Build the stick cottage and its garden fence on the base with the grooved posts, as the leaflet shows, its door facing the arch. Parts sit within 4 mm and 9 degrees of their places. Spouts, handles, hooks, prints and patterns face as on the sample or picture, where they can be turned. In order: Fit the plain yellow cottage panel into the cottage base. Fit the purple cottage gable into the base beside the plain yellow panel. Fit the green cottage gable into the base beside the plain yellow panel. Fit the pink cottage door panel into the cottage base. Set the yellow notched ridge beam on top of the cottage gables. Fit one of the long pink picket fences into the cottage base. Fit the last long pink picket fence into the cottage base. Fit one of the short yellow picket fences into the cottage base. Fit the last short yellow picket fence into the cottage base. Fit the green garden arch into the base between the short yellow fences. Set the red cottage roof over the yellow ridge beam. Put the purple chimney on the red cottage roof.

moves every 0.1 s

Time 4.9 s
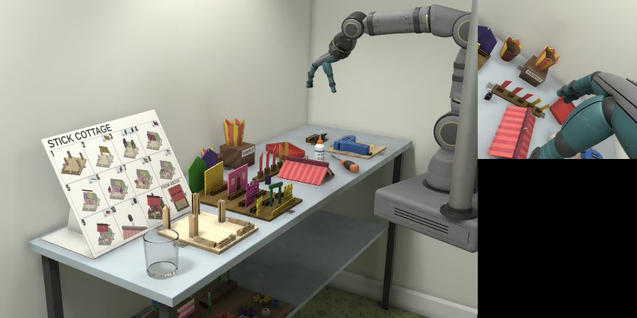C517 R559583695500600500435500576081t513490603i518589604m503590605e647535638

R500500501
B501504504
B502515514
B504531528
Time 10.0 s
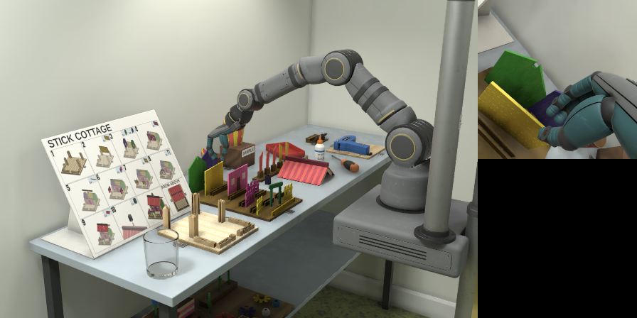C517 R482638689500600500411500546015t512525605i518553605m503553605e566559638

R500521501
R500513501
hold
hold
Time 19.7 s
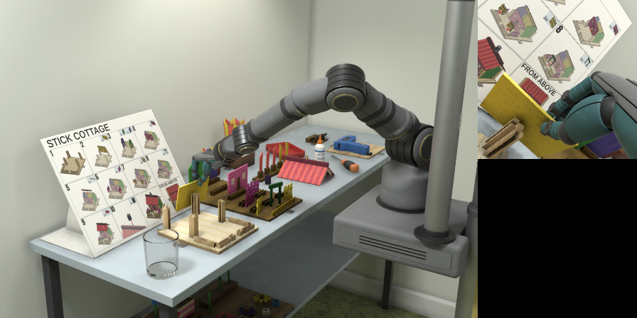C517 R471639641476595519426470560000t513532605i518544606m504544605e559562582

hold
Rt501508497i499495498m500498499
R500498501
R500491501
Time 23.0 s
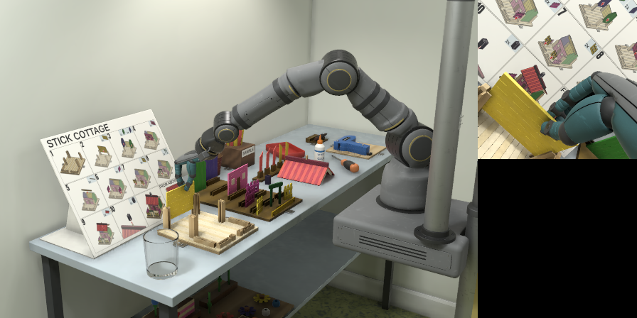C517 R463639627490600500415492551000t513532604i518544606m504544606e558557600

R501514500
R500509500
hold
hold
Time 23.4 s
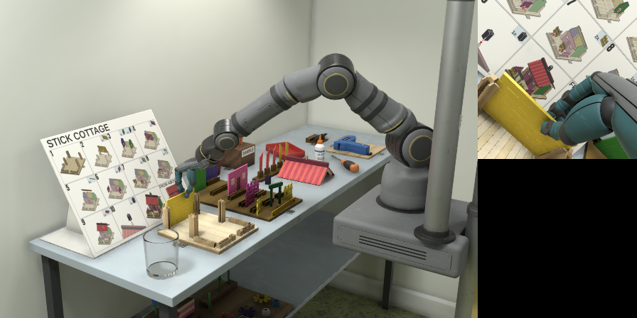C517 R463643627490600500415491551000t513532604i518544606m504544606e556558599

hold
R501499501t501506498i500496499m500498499
R501498501t500502500i500499500m500499500
R501497501t500499500i500501500m500501500
R500496501t500499500m500501500
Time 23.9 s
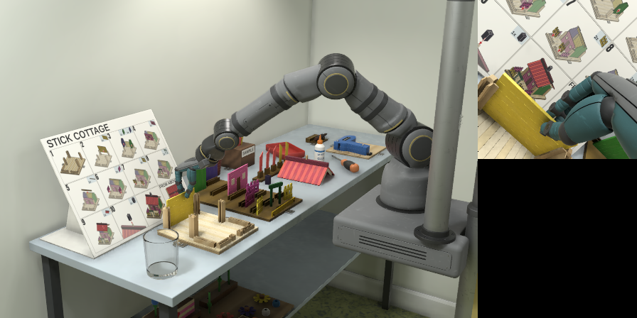C517 R463643627490600500415491551002t513531605i518546606m504545606e556558599

R500490501t500498500i500502500m500502500
R501483503t500498500i500503500m500503500
R502474510t500494500i500507500m500507500
R504469521500501499500t500489500i500512500m500512500
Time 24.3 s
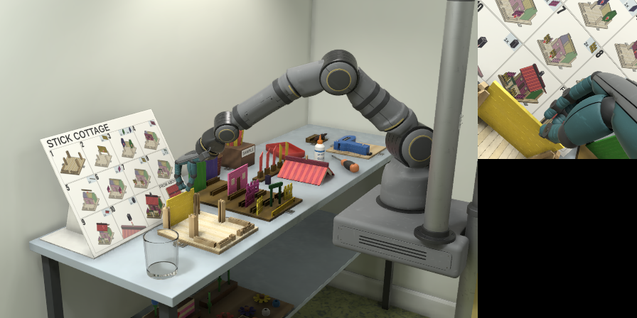C517 R463637628490600500415491551010t513527605i518550606m504550606e558556600

R507473538500502499500t500489500i500512500m500513500
R509480552500503498500
R511488560499503498500
R511490563499503498500t500499500
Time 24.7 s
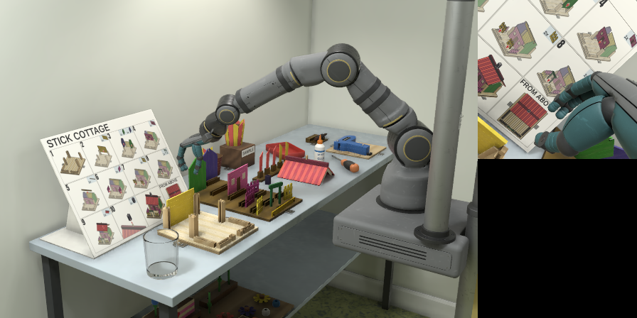C517 R465630645492600500416493554030t513518605i518560606m504561606e560553609

R511491563499503498500
R511491563500503497500
R511491563500504497500
R511490563500504498500
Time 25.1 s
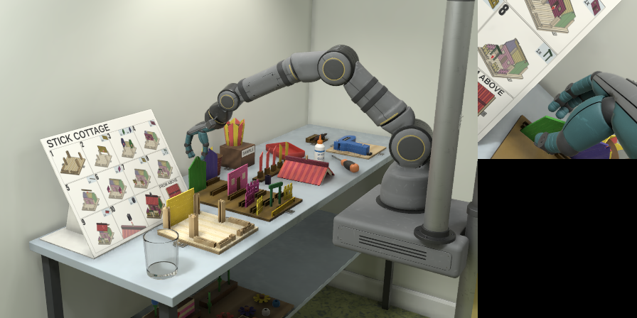C517 R468627667496600500418496557030t513518605i518560606m504561606e561555621

R511491563500504498500
R511490563500503498500
R511491563500503498500
R511492561499503498500
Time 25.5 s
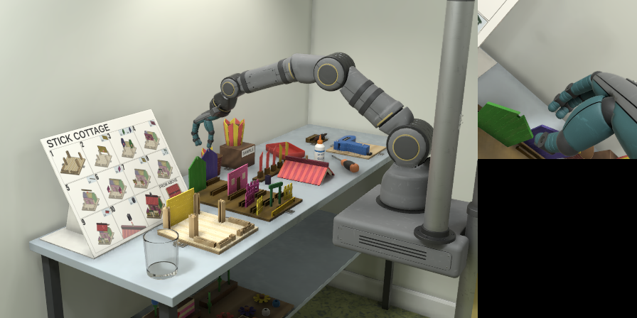C517 R472624688498600500420498561030t513518605i518560606m504561606e560561632

R510499553500503498500
R508508541
R504515524
R502517511500501500500
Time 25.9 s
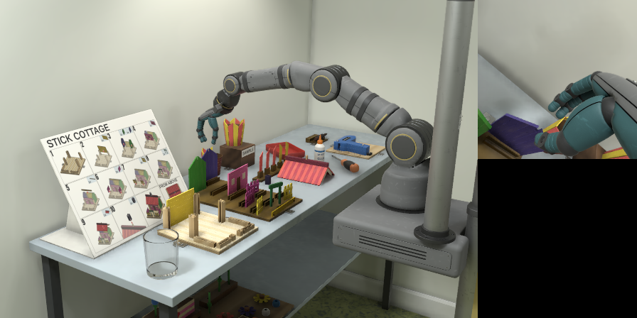C517 R474627701500600500422500562030t513518605i518560606m504561606e559570641

R500512503
hold
hold
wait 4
R500499499
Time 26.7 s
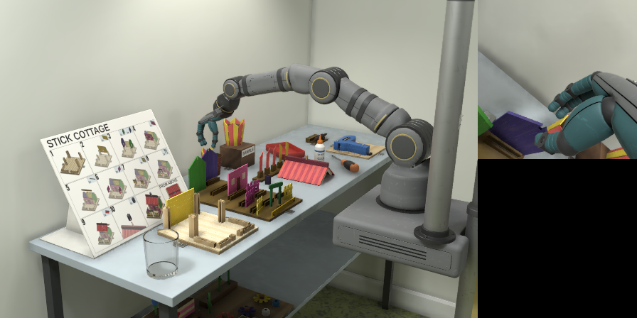C517 R474629702500600500422500563030t513518605i518560606m504561606e558571641

hold
hold
hold
R501509500t500504500i500495500m500496500
R501518500t500506500i500493500m500494500
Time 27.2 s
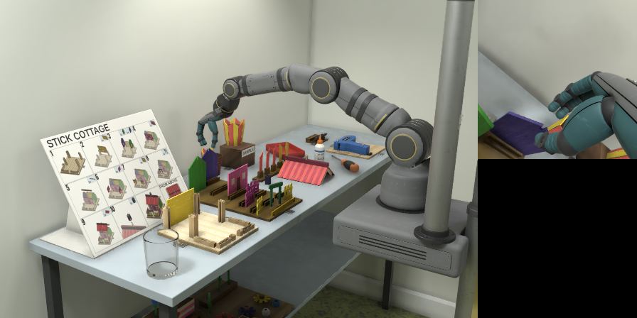C517 R474629701500600500422500563029t513519605i518560606m504561606e558571641

R501523500t500506500i500492500
R500520500t500505500i500492500m500494500
R500512500t500504500i500492500m500494500
Rt500505500i500492499m500494499
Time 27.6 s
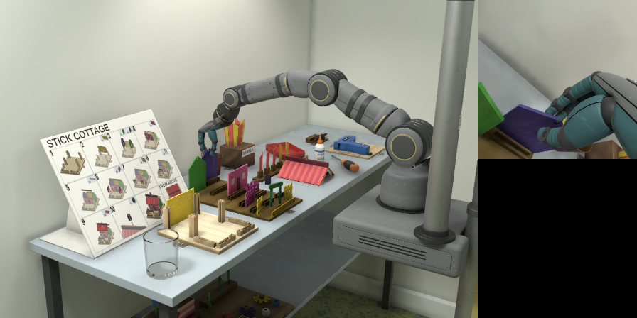C517 R474637701500600500422500563014t513525605i518550606m504553606e558573642

Rt500505500i500492499m500494499
Rt500505499i500494499m500494499
Rt500505500m500495500
Rt500502500i500499500m500495500
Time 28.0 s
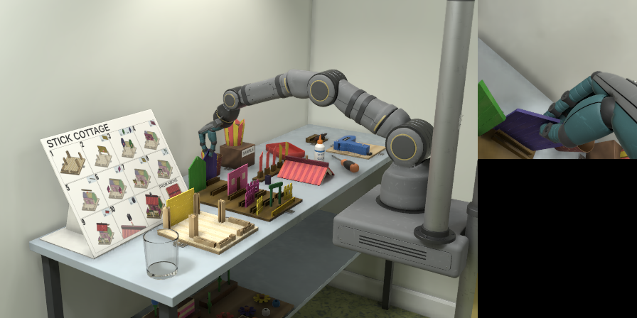C517 R474637701500600500422500563003t513530605i518543606m504546605e558573642

Rt500499500m500495500
Rt500504499i499497499m500500499
Rt500506498i499496498
Rt500508498i500495499m500501500
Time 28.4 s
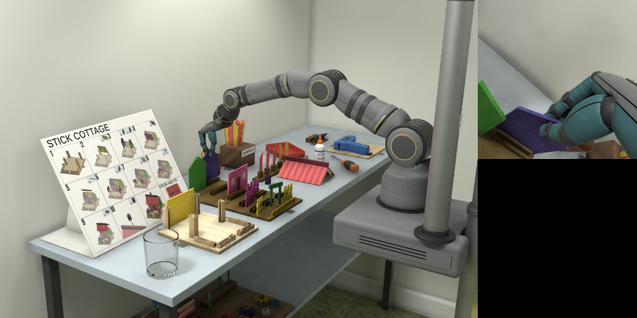C517 R474637701500600500422500563002t513530605i517543605m504545605e558573642

Ri500496499m500499500
Rt501506499
Rt501505499m500497499
R500498501
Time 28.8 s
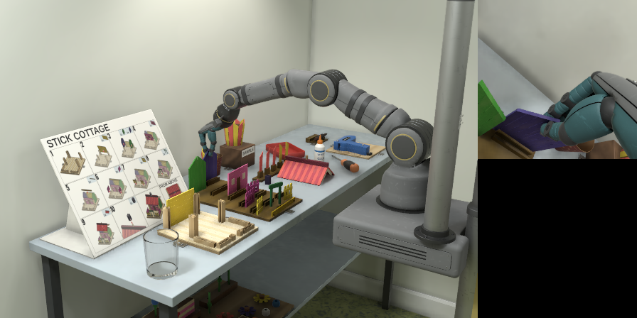C517 R474637701500600500422500563001t512531605i518542606m504546605e558573642

R500491501
R500481501
R501463500
R501449500
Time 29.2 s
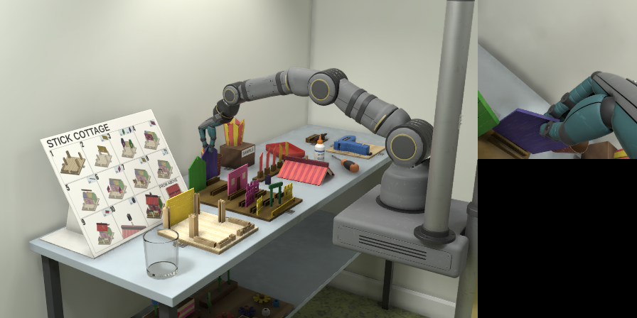C517 R473632701500600500422500563001t513530605i518542606m503545605e558572641

R501437499
R501432498500499500500
R502431493500497500500
R504435485500494500500
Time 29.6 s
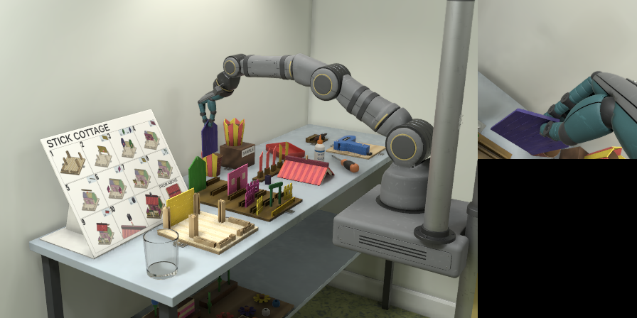C517 R474610701500600500422500562001t513530605i518542606m503545605e560569641

R506451470500489500500
R508470455500483500500
R507490446500478500500
R503501444500476500500
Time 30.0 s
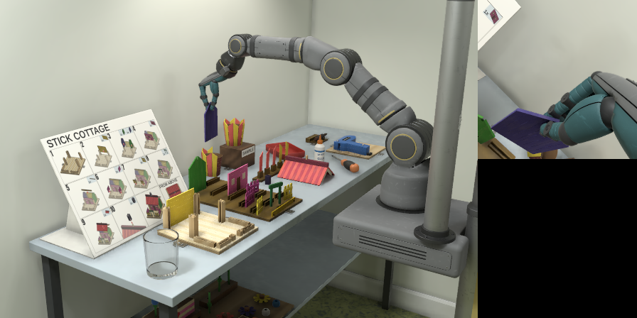C517 R476597688499600501412499548001t513530605i518542606m503545605e566556635

R499507447499476499500
R495509449499476499500
R493509451499476500500
R491508452500476500500
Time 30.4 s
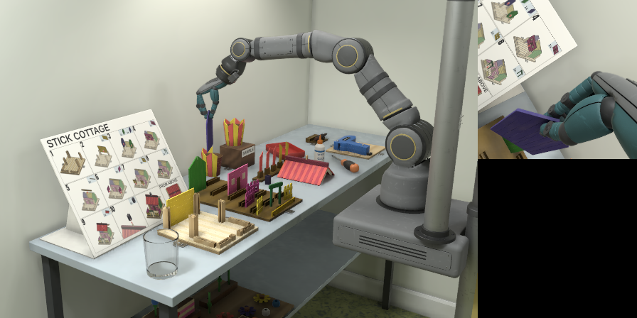C517 R475600670500600500402500521001t513530605i518542606m503545605e571550631

R490508453500476500500
R489508453500476500500
R489508453499476500500
R490509453499476500500
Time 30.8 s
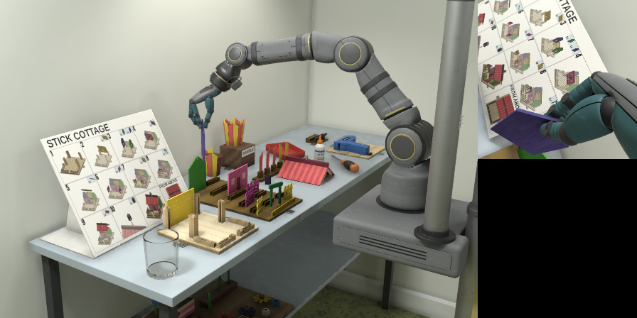C517 R472603653500600501400500493001t513530605i518542606m503545605e571550630

R490508453499476500500
R490509453500476500500
R489508453500476500500
R489508453500477500500
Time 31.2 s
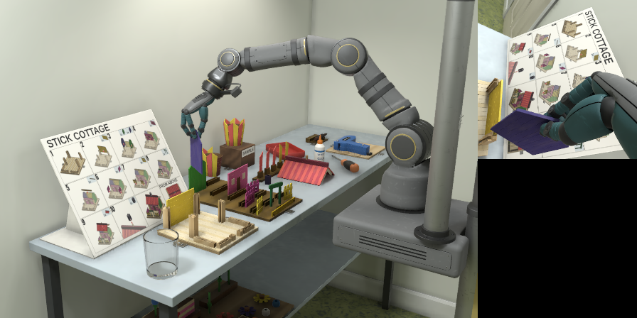C517 R469606637500600501406500465001t513530605i518542606m503545605e569552630

R489508453499477500500
R489508453499476500500
R489508453499476500500
R490509454500476500500
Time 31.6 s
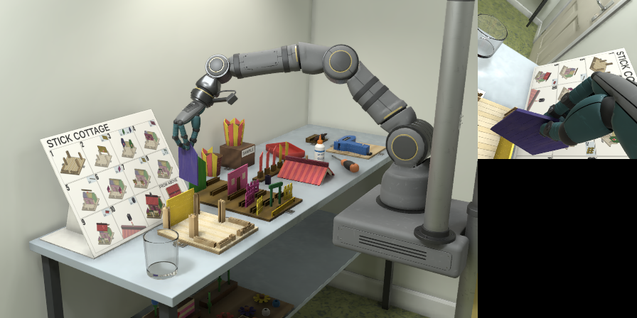C517 R466608620500600500420500440001t513530605i518542606m503545605e562557629

R490509454500476500500
R490509456500477500500
R492512466499483500500
R496514479499490500500
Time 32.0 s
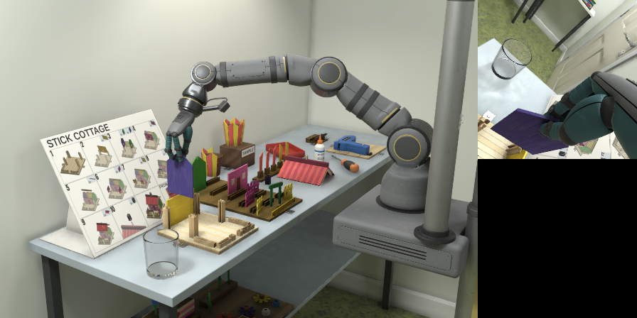C517 R463612605500600500439500421001t513530605i518542606m503545605e554564625

R499511492
R500506498
hold
hold
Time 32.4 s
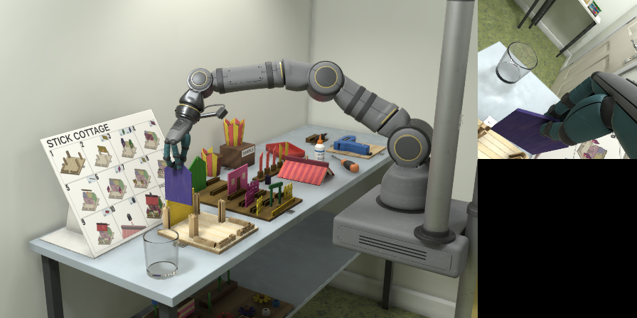C517 R462615603500600500441500419001t513530605i518542606m503545605e553566625

hold
hold
hold
R501499501
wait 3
R501504501500504500500
R500510501499508499500
R500514501499508499500
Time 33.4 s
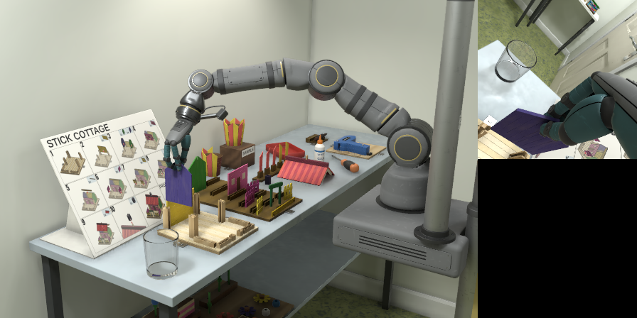C517 R462616603500600499438500421001t513530605i518542606m503545605e554565625

R500515500499505500500
R501515500
R501515501
R501510501
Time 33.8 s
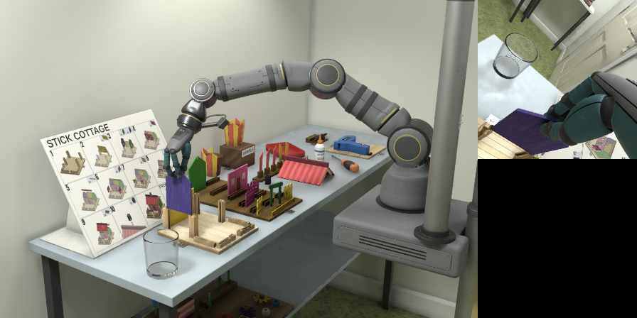C517 R462622603501600499435499424001t513530605i518542606m503545605e554565626

hold
hold
hold
R500508501
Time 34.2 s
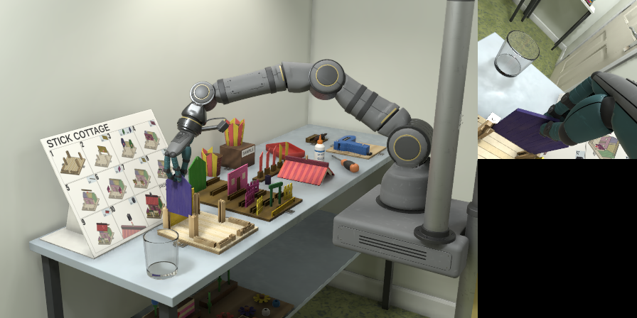C517 R462623603500600499435499424001t513530605i518542606m503545605e554565626

R500516501
R500525501
R501526501
R501525500
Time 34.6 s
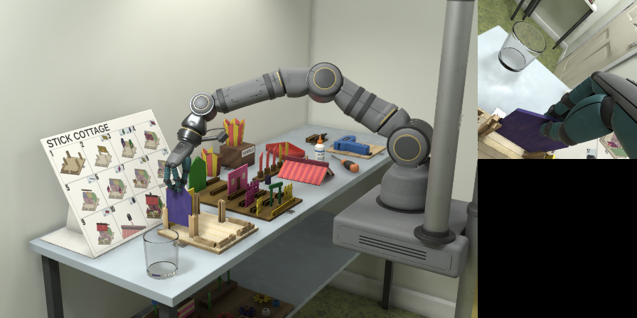C517 R462631603501600499435499424001t513530605i518542606m503545605e553567627

R501520500
R500514500
R501509501
hold
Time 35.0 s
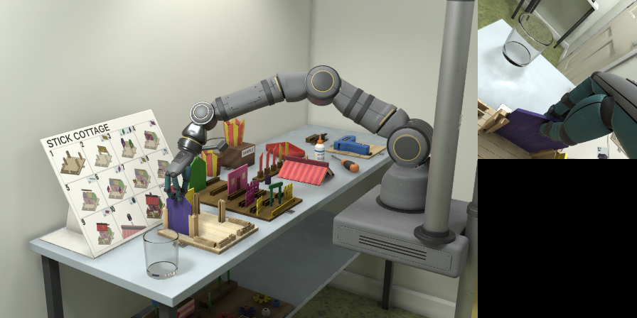C517 R462636603501600499435499424001t513530605i518542606m503545605e552569628

hold
hold
R500499501t500503499i500499499m500499499
Rt500501500i500501500m500499500
R500498501t500499500m500501500
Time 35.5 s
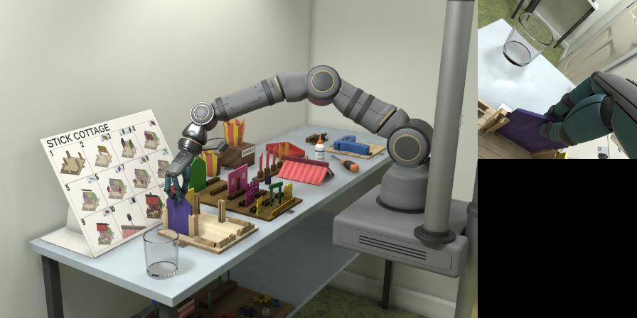C517 R462636603501600499435499424001t513530605i518542605m503545605e552569628

R500496500t500499500i500502501m500502500
R501489501t500498500i500504501m500503500
R501479502500501500500t500497500i500505501m500504500
R501464507500504500500t500492499i500514500m500508500
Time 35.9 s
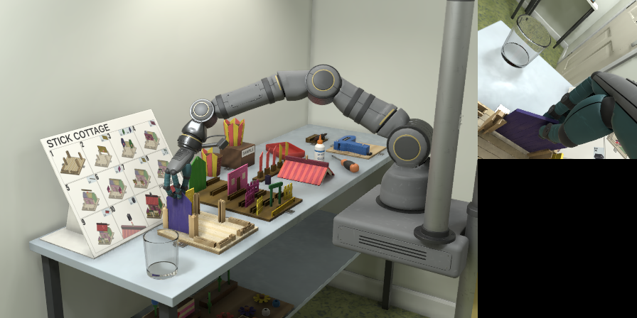C517 R462633603500600499435499424006t512527605i518543606m503548605e553568628

R502453514500508500500t500488499i500518500m500513500
R503453526500514500500t500491499i500517499
R504462536500519500500t500496500i500509499
R504477542500522500500
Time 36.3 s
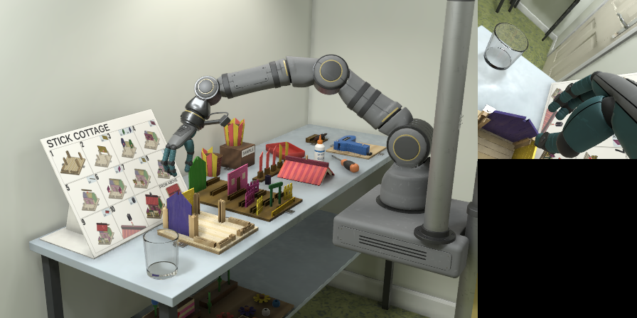C517 R463619610500600499425499434030t512518604i518561606m503560605e558561628

R504488544500523500500
R504497545500524500500
R504501545500524500500
R504503545500524500500
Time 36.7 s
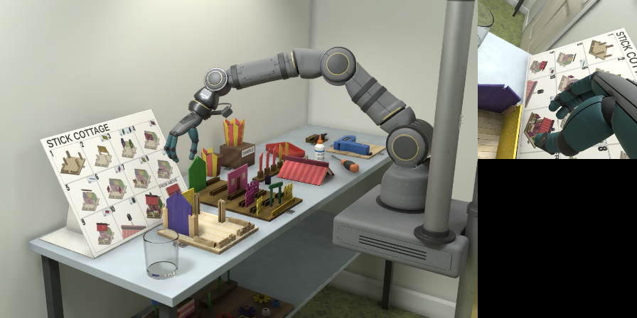C517 R463616625500600499410499457030t512518605i518561605m503561605e562557629

R504504544500524500500
R504504544501524500500
R504505544501524500500
R504504544501524500500
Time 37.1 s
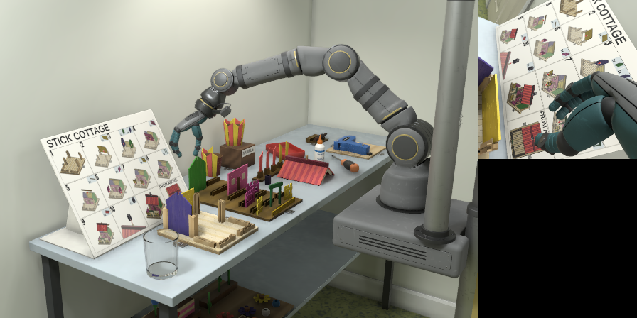C517 R464618640500600499401500484030t512518605i518561605m503561605e564555629

R504504544500524500500
R504504544501524500500
R504505544501524500500
R504505544501524500500
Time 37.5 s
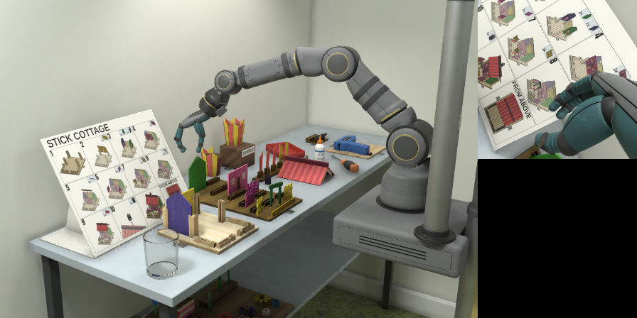C517 R465619655500600499401500513030t512518605i518561605m503561605e564556629

R504504544500524500500
R504504544500524500500
R504505544500524500500
R504511543501523500500
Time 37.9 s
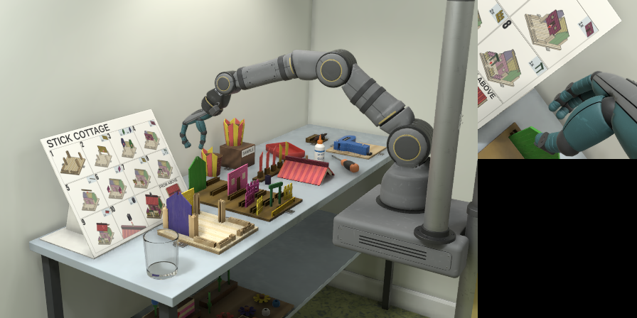C517 R466621670500600499408500540030t512518605i518561605m503561605e560559629

R503516539501521500500
R502521527501515500500
R501521515
R501515505
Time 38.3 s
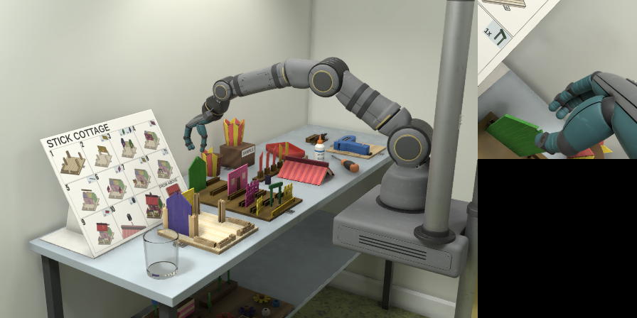C517 R466627680500600500418500558030t512518605i518561605m503561605e556564630

hold
R501502501500500500500
hold
hold
hold
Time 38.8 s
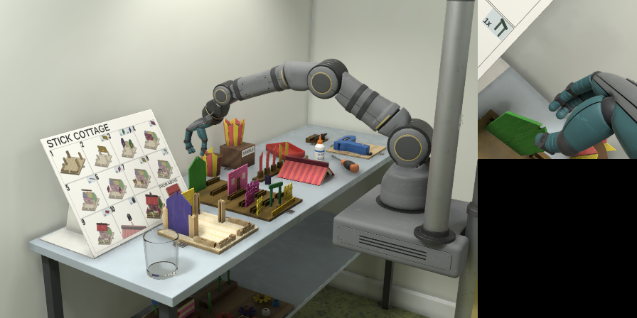C517 R466629681500600500418500558030t512518605i518561605m503561605e556565630

hold
hold
R500499499
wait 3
R501509501t500504500i500497500m500497500
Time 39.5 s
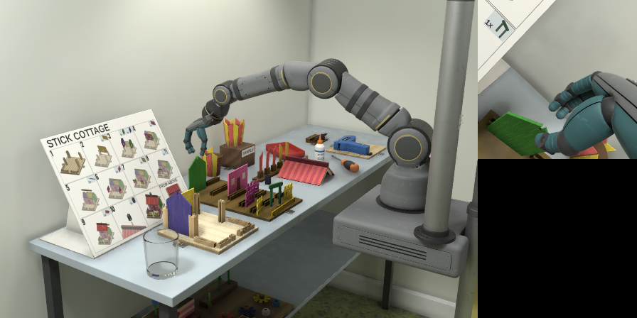C517 R466629681500600500418500558030t512518605i518561605m503561605e556565630

R501518501t500506500i500495500m500495500
R501523501t500506500i500495500m500495500
R501519501t500506500i500495500m500495500
R501512500t500505500i500495500m500495500
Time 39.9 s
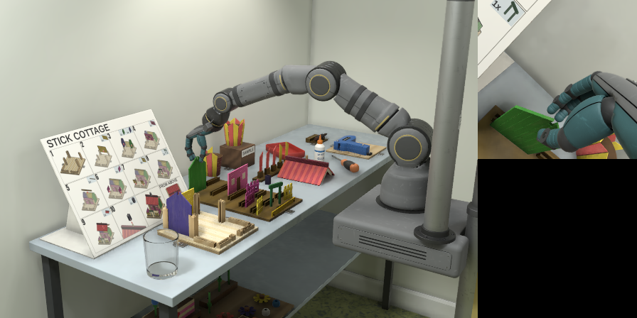C517 R466636681500600500418500558019t512524605i518556605m503555605e555567630

Rt500505500i500495500m500495500
Rt500505500i500494500m500495500
Rt500505500i500494500m500495500
Rt500505500i500494500m500495500
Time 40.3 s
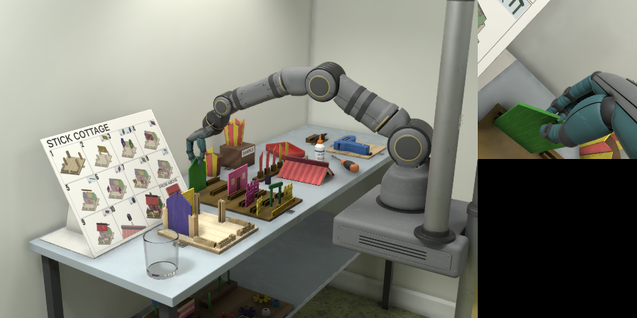C517 R467637681500600500418500558007t513530605i518549606m503550606e555567630

Rt500505500i500494500m500494500
Rt500506500i500494500m500494500
Rt500503499i500498499m500499499
Rt501506497i500497498
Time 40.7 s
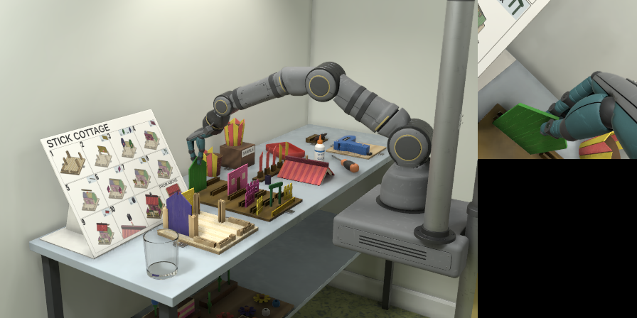C517 R467637681500600500418500558001t512532606i518545606m503545606e555567630

Ri500498498
R500500501t501506498i500500499m500499499
Ri500501499
hold
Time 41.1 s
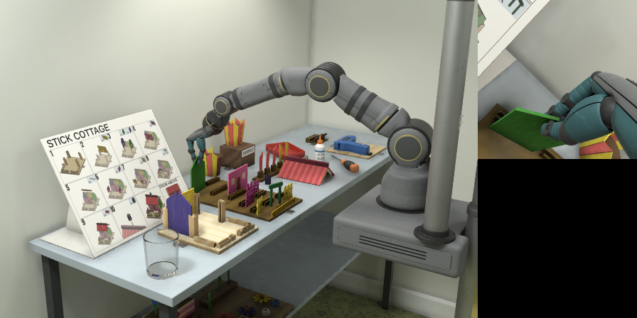C517 R466637681500600500418500558001t512531605i518543606m503547605e555567631

R500498500
R500492500
R501483499
R502471496500496500500
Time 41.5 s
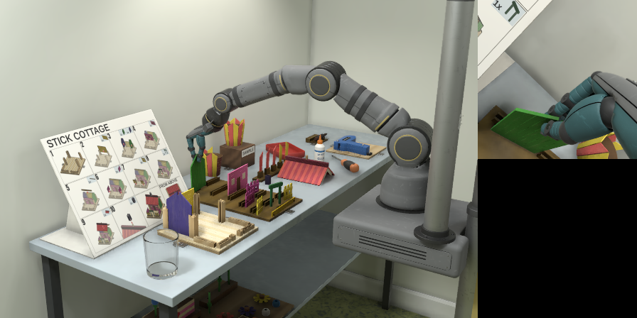C517 R466634680500600500418500558001t512531605i518543606m503547605e555567630

R503464491500491500500
R504467484500485500500
R505476478500481499500
R506485475500479499500
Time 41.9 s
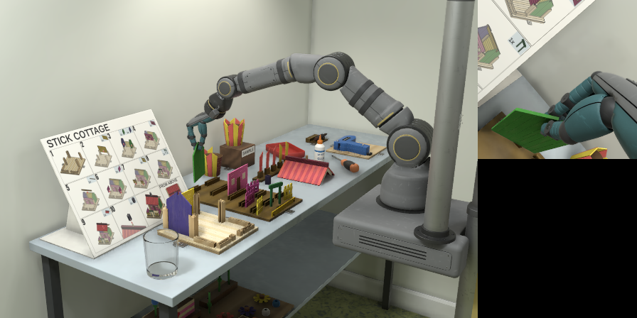C517 R468624675500600500410500543001t512531605i518543606m503547605e560560631

R506490475500478499500
R506492474499477500500
R506493474499477500500
R506493474499477500500
